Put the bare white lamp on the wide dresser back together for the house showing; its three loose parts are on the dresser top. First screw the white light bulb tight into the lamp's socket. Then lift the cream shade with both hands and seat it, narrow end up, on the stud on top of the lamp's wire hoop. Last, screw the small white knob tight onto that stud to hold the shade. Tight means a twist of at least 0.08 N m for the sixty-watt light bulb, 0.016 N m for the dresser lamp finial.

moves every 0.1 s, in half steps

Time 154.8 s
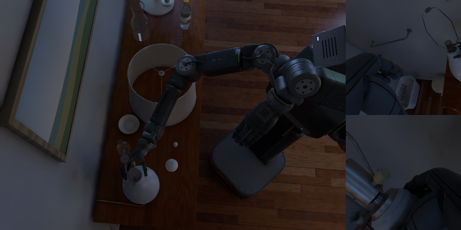C568 R462801307516500401401500484066t513499604i518575606m503579605r490581602l477581590e516783414 L549697322500600500576500565081t513510603i518411604m503411605r489410602l476412586e638677321

Rt500499500i500502500m500502500r500502500l500502499
Rt500499500i500502500m500502500r500502500l500502499
Rt500496500i500507500m500506500r500505500l500504498
Rt500492499i500511499m500510500r500505500l499509495
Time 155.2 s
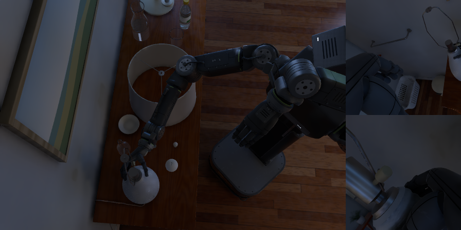C568 R463801306516500401401500484074t513495604i518581606m503583605r490585602l478584588e516783414 L549697322500600500576500565081t513510603i518411604m503411605r489410602l476412586e638677321

R506498500500500500500i500510499r500505500l498508495
Rr500504500l499504497
R504498502t499499500l499500500
Rt499499500i500502499l500499500
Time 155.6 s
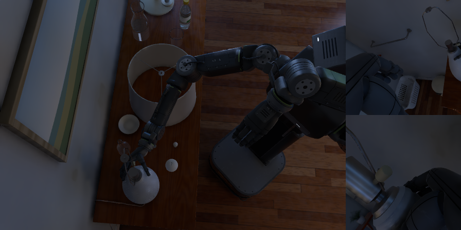C568 R463801306516500401401500484081t513490603i518587605m503590605r490590602l477588586e516783414 L549697322500600500576500565081t513510603i518411604m503411605r489410602l476412586e638677321

hold
hold
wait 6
R505496506
R505496514
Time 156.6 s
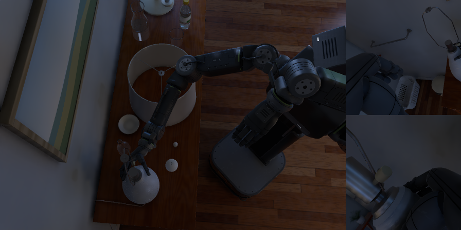C568 R463801306516500401401500484081t513489603i518586605m503590605r490590602l477586587e516783414 L549697322500600500576500565081t513510603i518411604m503411605r489410602l476412586e638677321

R500498530
R498498542
R497498554503500500500
R495498561
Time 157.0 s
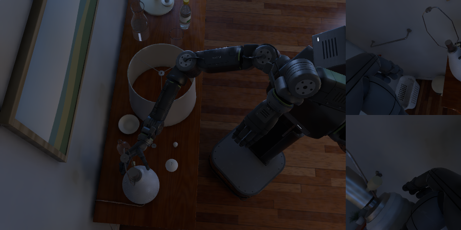C568 R462801313516500401401500484081t513489603i518586605m503590605r490590602l477585587e516781420 L549697322500600500576500565081t513510603i518411604m503411605r489410602l476412586e638677321

R497502556511498501500
R498506545518498502500
R498508531527498503500
R499512520534500505500
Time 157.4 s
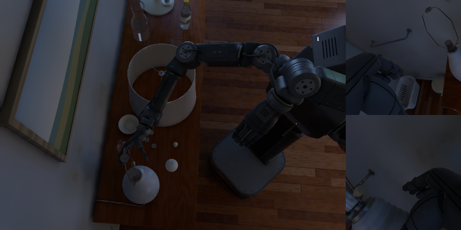C568 R460802322517510402401501484081t513489603i518586605m503590605r490590602l477585587e516777427 L549697322500600500576500565081t513510603i518411604m503411605r489410602l476412586e638677321

R501516513539502505500
R499518514541504506500
R499522520542506508500
R493522525542510511500
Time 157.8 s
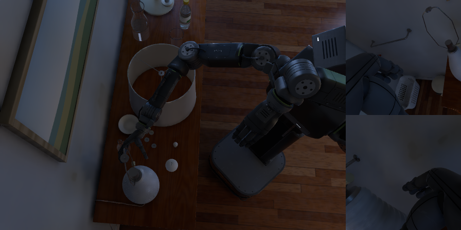C568 R459807325514534407401501485081t512489603i518586605m503590605r490590602l477585587e519783429 L549697322500600500576500565081t513510603i518411604m503411605r489410602l476412586e638677321

R492524526542512514500
R490524525540514515500
R492522524537514518500
R494522524536514519500
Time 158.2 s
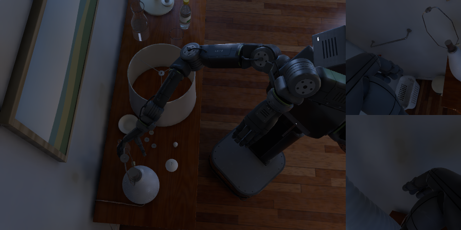C568 R456812330503557418400495493081t512489603i518586605m503590605r490590602l477585587e521786430 L549697322500600500576500565081t513510603i518411604m503411605r489410602l476412586e638677321

R499522523537514520500
R502524523536512522500
R506522522536512525500
R509524519536510525500
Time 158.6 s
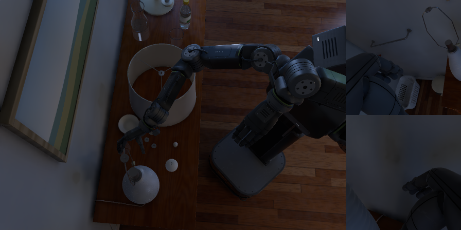C568 R455817335488573433401483498081t512489603i518586605m503590605r490590602l477585587e522788430 L549697322500600500576500565081t513510603i518411604m503411605r489410602l476412586e638677321

R516526515534508526500
R523528511534506526500
R532532506535504527500
R541532501535500527500
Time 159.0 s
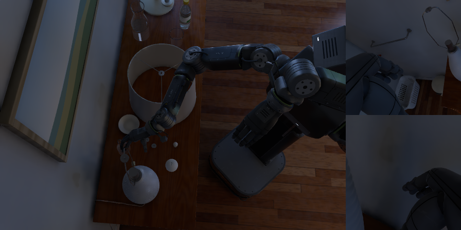C568 R458822337473582450406467497081t512489603i518586605m503590605r490590602l477585587e524792429 L549697322500600500576500565081t513510603i518411604m503411605r489410602l476412586e638677321

R553538496534496526500
R563540492534494526500
R574546490533490524500
R584548486533486524500
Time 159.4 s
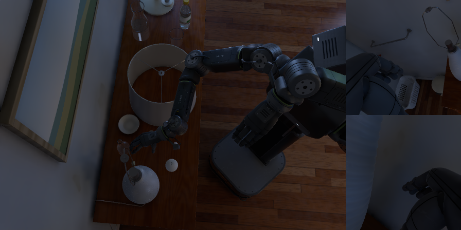C568 R467830337460585466412454486081t512489603i518586605m503590605r490590602l477585587e527797428 L549697322500600500576500565081t513510603i518411604m503411605r489410602l476412586e638677321

R594554482533482522500
R602554481532480520500
R609554480529478517500e522526491
R610554482529476514500
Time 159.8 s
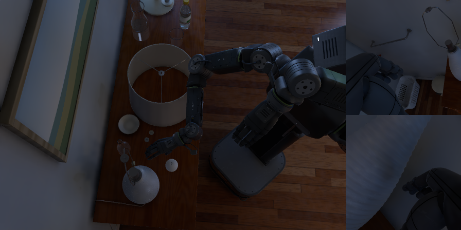C568 R484840335452585478422448467081t512489603i518586605m503590605r490590602l477585587e531802427 L549697322500600500576500565081t513510603i518411604m503411605r489410602l476412586e638677321

R606548483523476511500
R593542487521478508500
R570530491515484505500
R550520493511490503500
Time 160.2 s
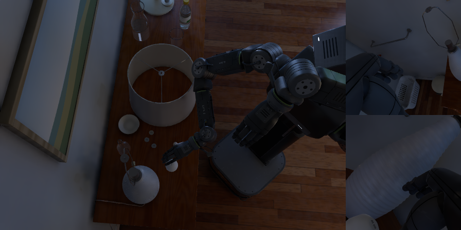C568 R501847332449585483430448450081t512489603i518586605m503590605r490590602l477585587e535806426 L549697322500600500576500565081t513510603i518411604m503411605r489410602l476412586e638677321

R529510496504494502500
hold
hold
hold
hold
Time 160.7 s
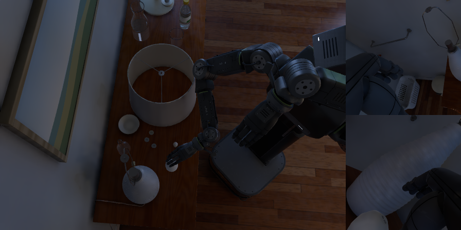C568 R504849332449585483432449447081t512489603i518586605m503590605r490590602l477585587e536807426 L549697322500600500576500565081t513510603i518411604m503411605r489410602l476412586e638677321

R503498500
R501498501
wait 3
R501504499
R499512499
R497522497
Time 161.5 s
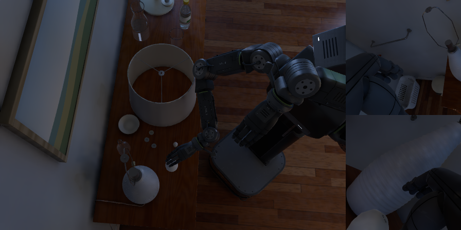C568 R503850332449585483432449447081t512489603i518586605m503590605r490590602l477585587e536807426 L549697322500600500576500565081t513510603i518411604m503411605r489410602l476412586e638677321

R497530497
R495540497e504508486
R493546495
R490546495
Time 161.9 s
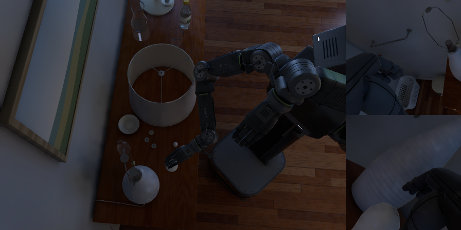C568 R502857331449585483432449447081t512489603i518586605m503590605r490590602l477585587e537809424 L549697322500600500576500565081t513510603i518411604m503411605r489410602l476412586e638677321

R490540495
R490534495
R492528497
R492524497
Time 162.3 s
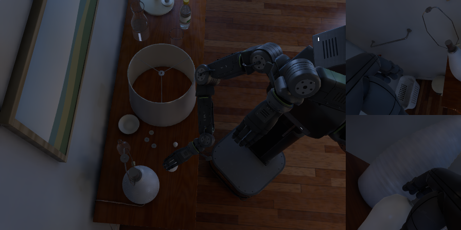C568 R500864330449585483432449447081t512489603i518586605m503590605r490590602l477585587e539811421 L549697322500600500576500565081t513510603i518411604m503411605r489410602l476412586e638677321

R492518497
R495514497
R497508497
hold
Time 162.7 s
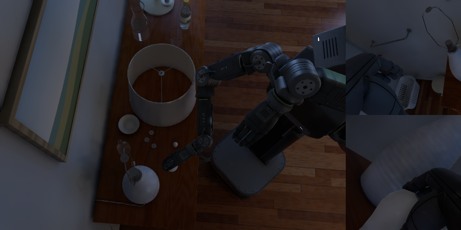C568 R498867330449585483432449447081t512489603i518586605m503590605r490590602l477585587e539811420 L549697322500600500576500565081t513510603i518411604m503411605r489410602l476412586e638677321

R500500500
hold
hold
R503498500
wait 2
Rt500510501i500496500m500494500r500493500l499494503
Rt500516501i500491500m500489500r500488500l499490505
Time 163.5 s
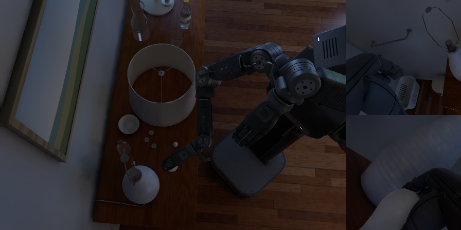C568 R498867330449585483432449447077t513494604i517582606m503587605r490586602l477582589e539812419 L549697322500600500576500565081t513510603i518411604m503411605r489410602l476412586e638677321

Rt500515501i500491500m500488500r500487500l500489504
Rt500512500m500488500r500487500l500491502
Rt500501500i500497499m500488500r500493500l500495500
Rt500504500i500501500m500501500r500499500l500503500
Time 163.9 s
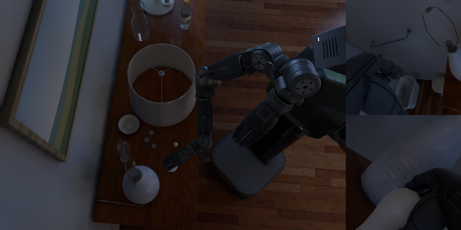C568 R498867330449585483432449447059t513503604i518575606m503574606r490572602l477571592e539812419 L549697322500600500576500565081t513510603i518411604m503411605r489410602l476412586e638677321

Rt500510500i500499500m500502500
Rt500517499i500497500m500502499
Ri500495500m500497499
Rt501513499i500491500m500493499r500498500l500498500
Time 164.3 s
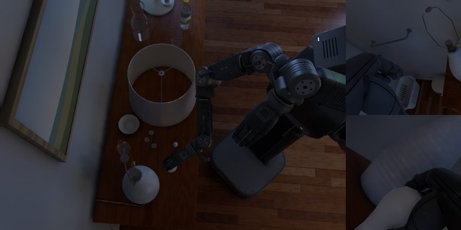C568 R498867330449585483432449447057t512508604i518578605m503578605r490574602l477576591e539812419 L549697322500600500576500565081t513510603i518411604m503411605r489410602l476412586e638677321

Ri500490501m500492500r500497500l500497500
Rt501513499
hold
hold
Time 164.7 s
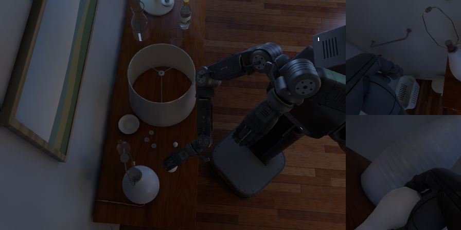C568 R498867330449585483432449447057t513507604i518576606m503576605r490572602l477573591e539812419 L549697322500600500576500565081t513510603i518411604m503411605r489410602l476412586e638677321

Re482486492
R504498499e461468484
Re445454474
Re440446466
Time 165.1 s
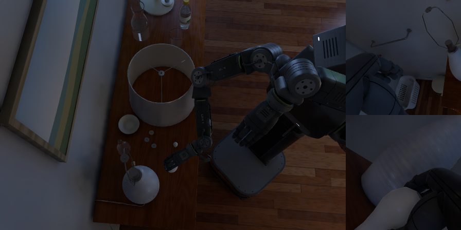C568 R498867330449584483432449447057t513507604i518576606m503576605r490572602l477573591e534807417 L549697322500600500576500565081t513510603i518411604m503411605r489410602l476412586e638677321

Re441442461
Re446442455
R501498501e452442449
Re458440444
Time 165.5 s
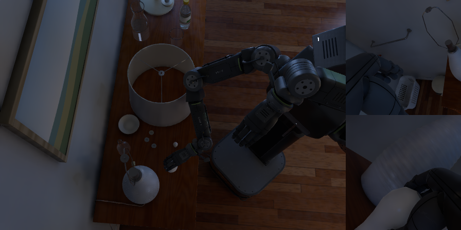C568 R498867330449584483432448447057t513507604i518576606m503576605r490572602l477573591e525797410 L549697322500600500576500565081t513510603i518411604m503411605r489410602l476412586e638677321

Re462440437
Rt500515499i499492500m501495500e468440432
Re476440425
Re484442420
